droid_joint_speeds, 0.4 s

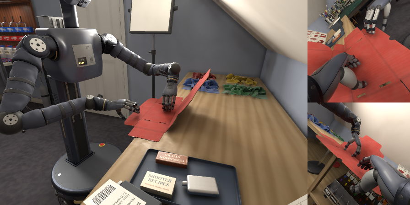R joints 25 40 -76 125 -36 -44 74, 415 10 764, 51 37 -77, 62 46 64, 67, tips 15 5 125, 21 86 126, 4 87 125, -12 88 121, -28 91 109. L joints 43 39 -41 90 80 -77 -46, 539 175 778, 1 1 -100, -22 97 1, 56, tips 15 -11 125, 21 -82 125, 4 -83 125, -12 -86 121, -27 -88 109. Torso joints 597. Base. Camera 935 -635 1177, -47 79 -39, 86 51 0

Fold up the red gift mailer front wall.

[0.00, 0.00, 0.00, 0.00, -0.01, 0.00, 0.00, 0.29, 0.000, 0.005, 0.000, 0.000, 0.000, 0.000, 0.000, 0.000, 0.000, 0.000, 0.000, 0.000, 0.000, 0.000, 0.000, 0.00, 0.00, 0.00, 0.00, 0.00, 0.00, 0.00, 0.34, 0.001, -0.004, 0.002, 0.000, 0.001, 0.002, 0.000, 0.001, 0.002, 0.000, 0.000, 0.000, 0.000, 0.000, 0.000, -0.001, 0.000, 0.000, 0.000]
